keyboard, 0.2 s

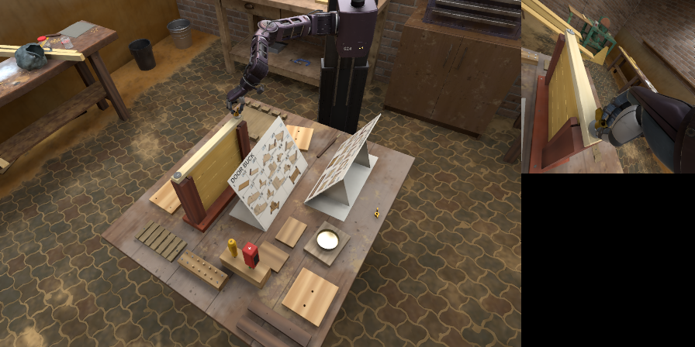R -173 881 1076, -9 99 -7, -97 -11 -20, 10, tips 13 24 104, 20 48 105, 5 45 104, -8 35 48, -16 30 49. Base. Camera 1232, -6 77 64, 100 8 0

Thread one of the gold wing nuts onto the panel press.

> x10
